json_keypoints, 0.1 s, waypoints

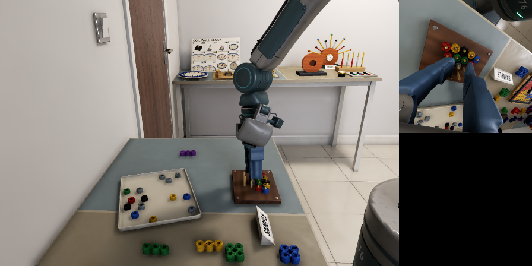R 416 -119 48, -7 24 -97, -26 93 25, 24. Base. Camera 426 544 432, 19 -91 -38, -98 -19 -3
{"arm": {"points": [424.2, -148.4, 164.6, 421.4, -140.0, 42.9, 409.9, -98.9, 54.0]}, "base": [0.0, 0.0, 0.000]}

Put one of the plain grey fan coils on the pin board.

{"arm": {"points": [434.2, -147.4, 178.2, 430.2, -135.8, 57.3, 420.4, -99.8, 67.2]}, "base": [0.9, 0.2, -0.001]}
